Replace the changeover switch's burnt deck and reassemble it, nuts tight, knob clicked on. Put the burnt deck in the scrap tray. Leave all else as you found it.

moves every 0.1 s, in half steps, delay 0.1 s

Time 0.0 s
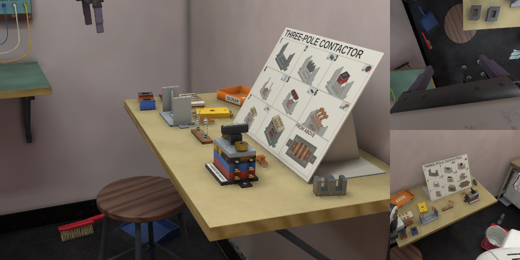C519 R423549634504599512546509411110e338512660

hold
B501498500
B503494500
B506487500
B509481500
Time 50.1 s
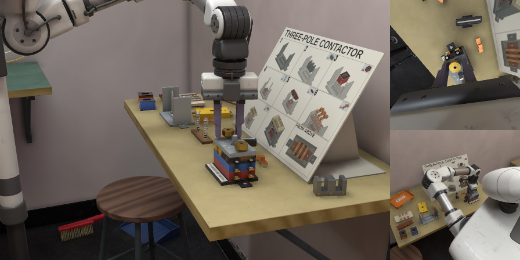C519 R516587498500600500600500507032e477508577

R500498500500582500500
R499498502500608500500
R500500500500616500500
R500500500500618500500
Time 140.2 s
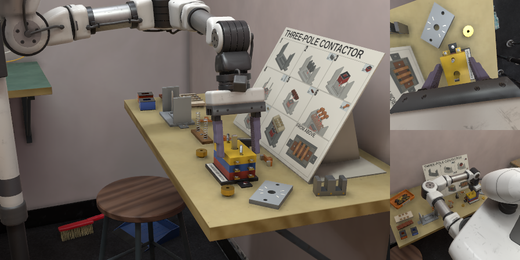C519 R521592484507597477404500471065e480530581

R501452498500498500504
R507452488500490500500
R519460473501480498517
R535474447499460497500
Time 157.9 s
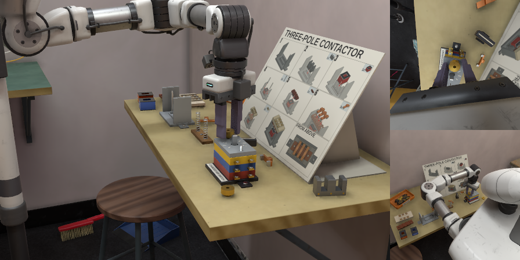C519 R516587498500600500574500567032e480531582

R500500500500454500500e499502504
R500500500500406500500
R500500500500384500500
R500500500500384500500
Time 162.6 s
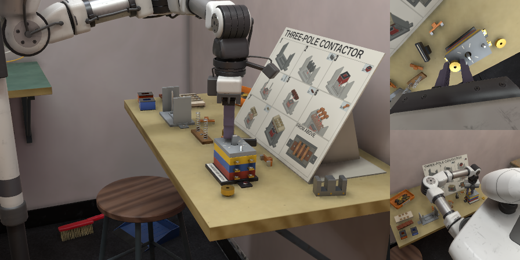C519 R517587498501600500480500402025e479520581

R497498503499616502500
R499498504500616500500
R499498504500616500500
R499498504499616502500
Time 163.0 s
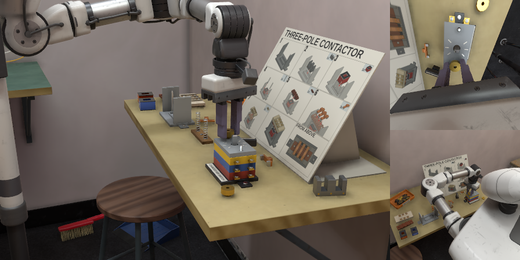C519 R516587498501600500414500450025e479524581

R499498504499616502500
R500498504500616500500
R500498504500616500500
R500498504500616500500
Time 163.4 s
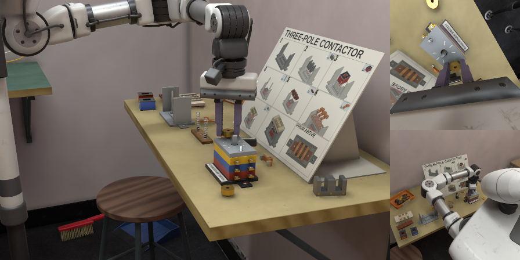C519 R516587498500600499405501530025e480527582

R502498505500616500500
R502498505500616500500
R503498503500616500500
R503498503500616500500
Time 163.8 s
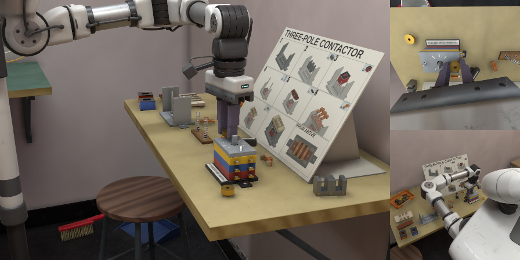C519 R516587498500600499459501591025e480529582

R503498503500616500500
R503498503500616500500
R504498501500616500500
R504498501501608498510
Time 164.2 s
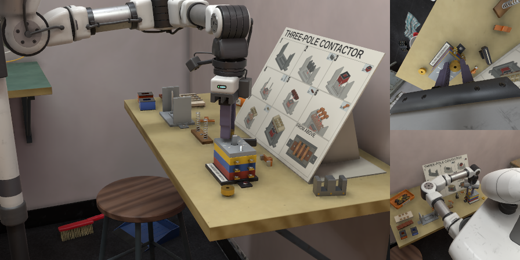C519 R516587498500600500540500592025e480531582

R504498501500570500507
hold
R502498501500504500500
hold
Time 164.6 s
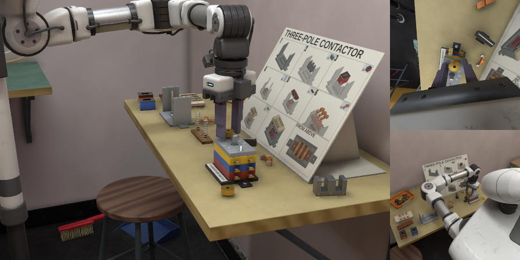C519 R516587499499600500574501567032e480532582

hold
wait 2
R500500500500454500500e499502502
R500500500500406500500
R500500500500384500500
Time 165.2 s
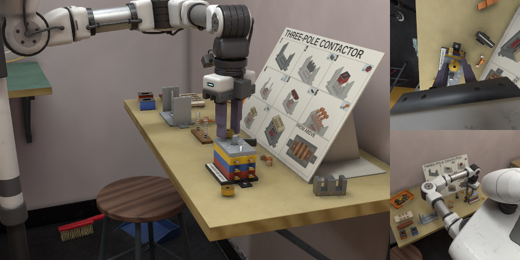C519 R516587499500600500566500575032e480532582

R500500500500384500500
R500500500500384500500e500498500
R500500500500384500500
R500500500500384500500
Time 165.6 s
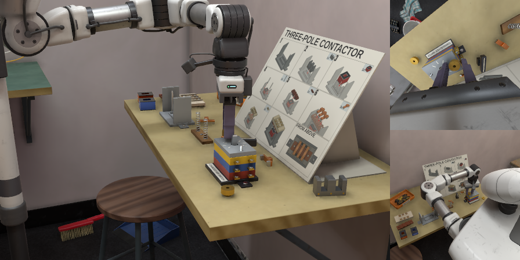C519 R516587499500600500488500599032e480530582

R500500500500384500500
R500500500500384500500
R500500500500384500500
R500500500500384500500
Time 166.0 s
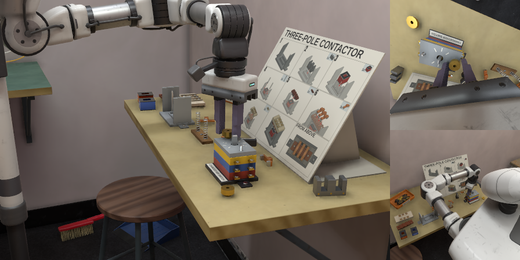C519 R516587499500600500419501558032e480529582

R500500500500384500500
R500500500500384500500
R500500500500382500500
R500500500500382500500
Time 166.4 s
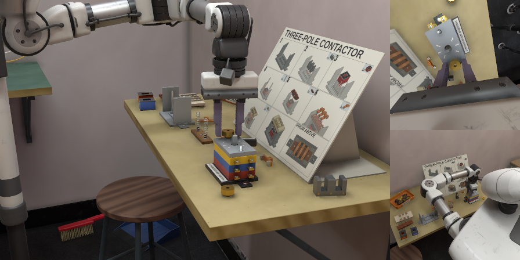C519 R516587499500600500402500479032e479526582

R500500500500384500500e497492501
R500500500500384500500
R500500500500384500500
R500500500500384500500
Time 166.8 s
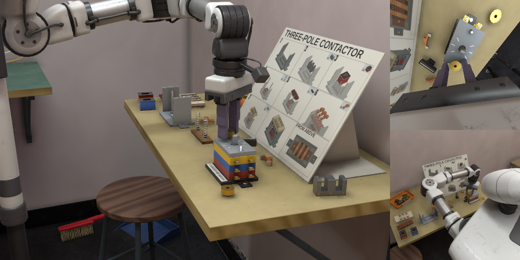C519 R516587499500600500451500413032e479523581

R500502500500384500500
R500500500500384500500
R500500500500384500500
R500500500500384500500
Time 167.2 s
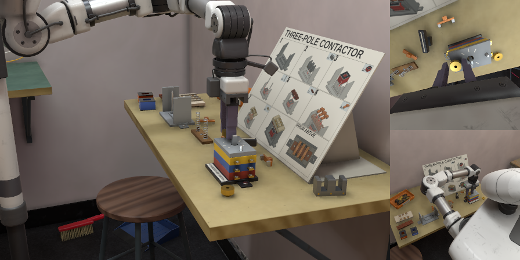C519 R516587499500600500532500405032e479519581

R500500500500384500500e499488497
R500500500500384500500
R500500500500392500500
R500500500500430500500
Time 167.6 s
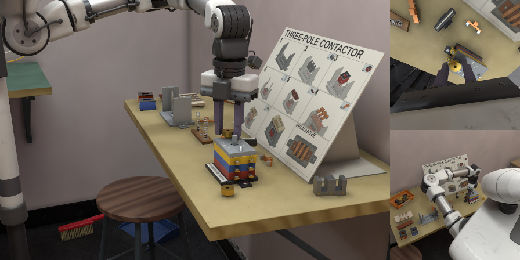C519 R516587499500600500592500460032e478516580

R498500499500472500500
hold
R500500500500500500482
hold
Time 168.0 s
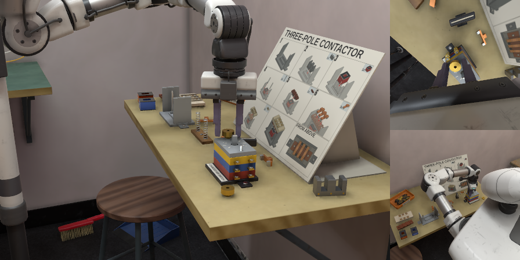C519 R516587498500600500600500490032e478514580

hold
hold
hold
hold
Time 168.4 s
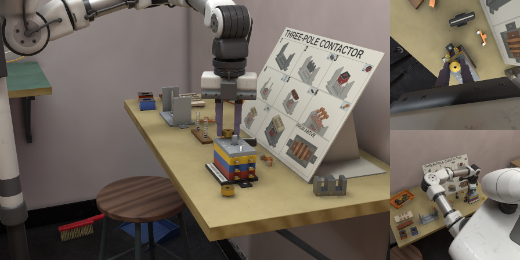C519 R516587498500600500600500490025e478514580

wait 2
R500500500500546500500
R500500500500594500500
R500500500500616500500
R500500500500616500500
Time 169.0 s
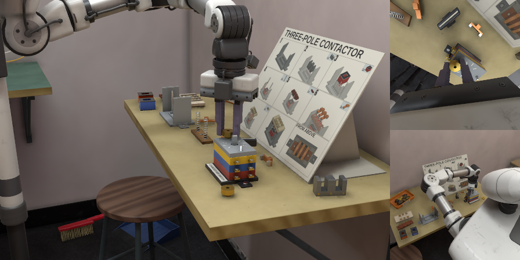C519 R516587498500600500587500450025e478515580

R500500500500616500500
R498500499500616500500
R497500501500616500500
R497500501500616500500
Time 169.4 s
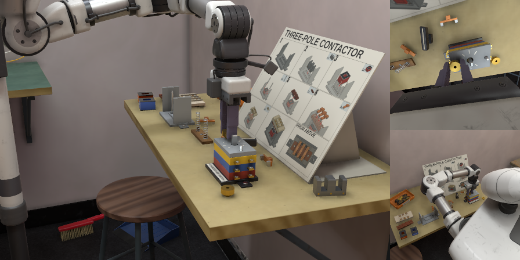C519 R516587498500600500521500402025e479520581

R497500501500616500500
R499500502500616500500
R499500502500616500500
R499498504500616500500
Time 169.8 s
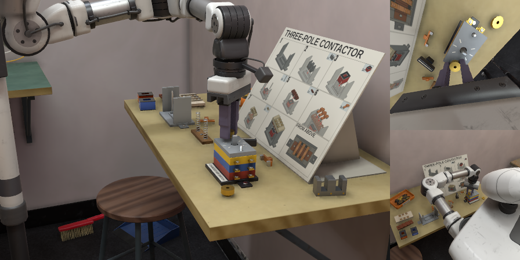C519 R516587498500600500442500419025e479523581

R499498504500616500500
R499498504500616500500
R499498504500616500500
R500498504500616500500
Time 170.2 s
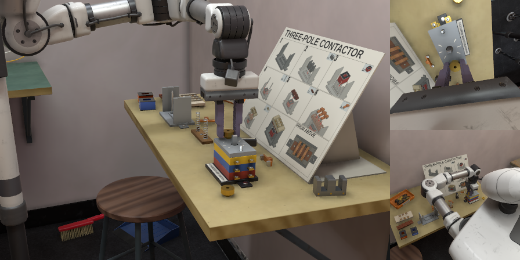C519 R516587498500600500401500489025e480526581

R500498504500616500500
R500498504500616500500
R502498505500616500500
R502498505500616500500
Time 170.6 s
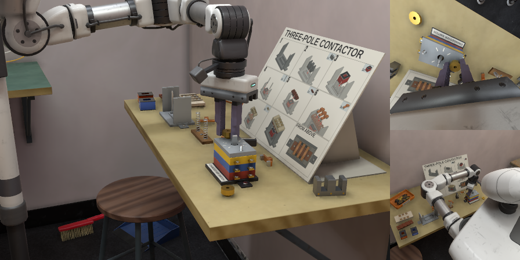C519 R516587498500600499425500566025e480528582

R503498503500616500500
R503498503500616500500
R503498503500616500500
R503498503501616498500e503516499
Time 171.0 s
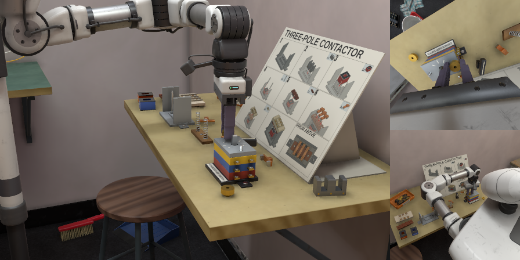C519 R516588498500600500499500600025e480530582

R504498501501616498500
R504498501500608500510
R504498501498570499507
hold
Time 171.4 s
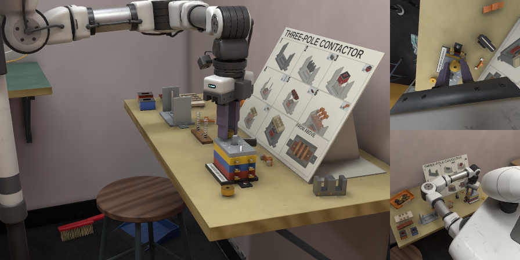C519 R516588498499600500570500571025e480533582

hold
R500500500500500500500
hold
hold
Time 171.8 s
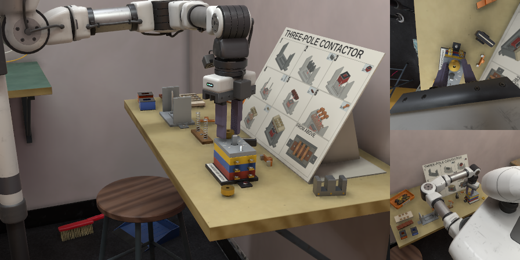C519 R516587499500600500574500567032e480533582

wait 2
R500500500500454500500
R500500500500406500500
R500500500500384500500
R500500500500384500500
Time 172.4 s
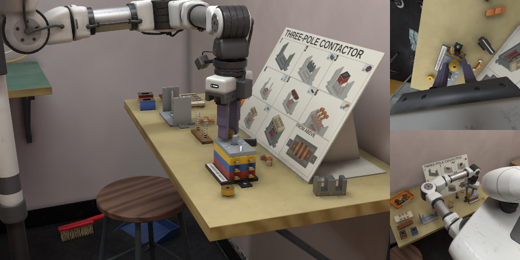C519 R516587499500600499549500587032e480532582

R500500500502384501500
R500500500500384500500
R500500500500384500500e500500500
R500500500500384500500
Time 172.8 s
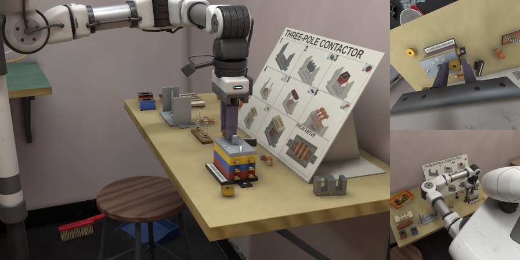C519 R516587498500600500468500595032e480530582

R500500500500384500500
R500500500500384500500
R500500500500384500500
R500500500500384500500
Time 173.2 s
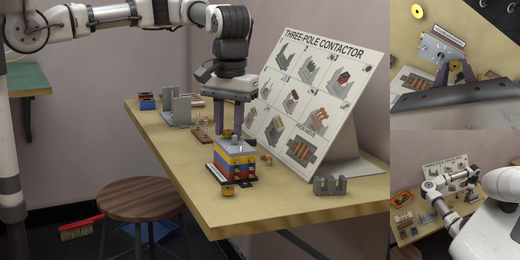C519 R516587498500600500408500540032e480529582

R500500500500384500500
R500500500500384500500
R500500500500384500500
R500500500500384500500e501496498
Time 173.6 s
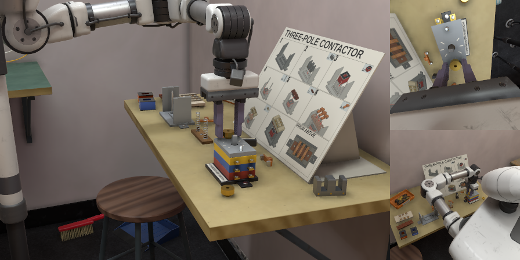C519 R516587499500600500409500459032e480526582

R500500500500384500500
R500500500500382500500
R500500500500382500500
R500500500500384500500
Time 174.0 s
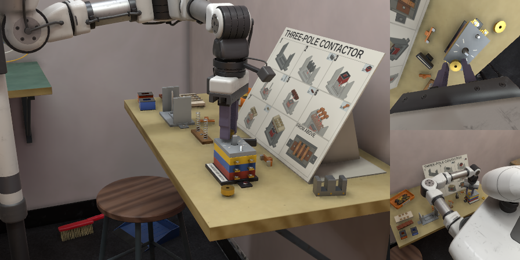C519 R516588499500600500470500405032e480525582

R498500499500384500500
R500502500500384500500
R500500500500384500500
R500500500502384501500
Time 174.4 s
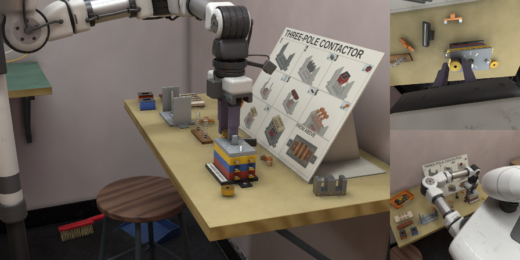C519 R516588498500600500551499414032e479521581

R500500500502384501500
R500500500500392500500e497486497
R500500500500430500500
R500500500500472500500
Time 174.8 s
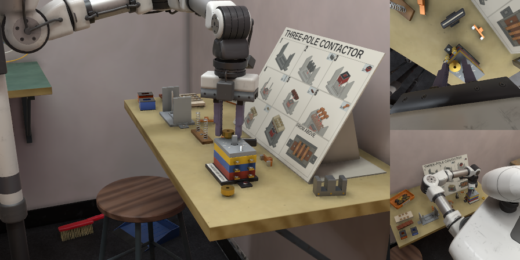C519 R516588498500600500598500478032e479518580

hold
R500500500500500500483
hold
hold
hold
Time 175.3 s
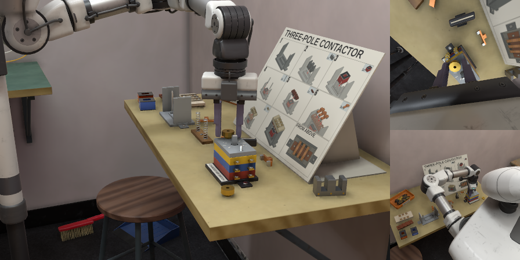C519 R516588498500600500600500490032e479517580

R500500500
hold
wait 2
R500500500500546500500
R500500500500594500500
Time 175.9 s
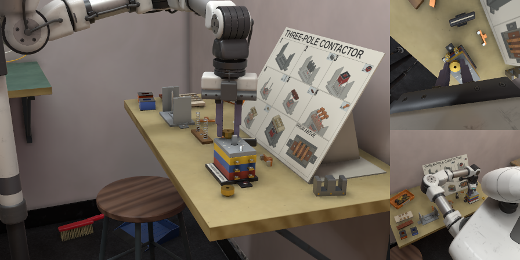C519 R516588498500600500600500490024e479517580

R500500500498616499500
R500500500498616499500
R500500500500616500500
R500500500500616500500
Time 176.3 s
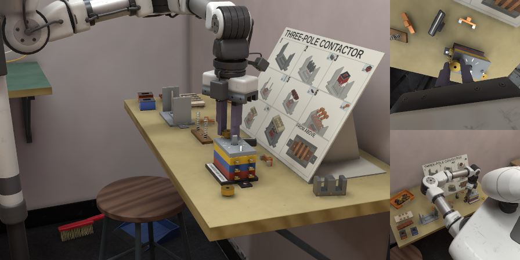C519 R516588498500600500574500433024e479521581

R499500502500616500500
R499500502500616500500
R499500502500616500500
R499500502498616499500
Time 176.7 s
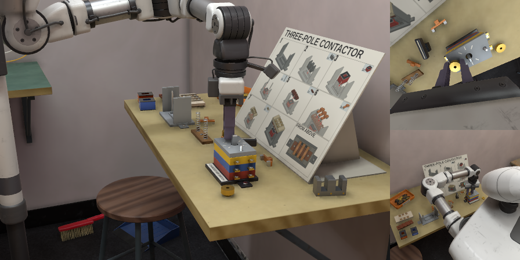C519 R516588498500600500490500401024e480523581

R499500502498616499500
R499500504500616500500
R499500504500616500500e500516504
R499500504500616500500
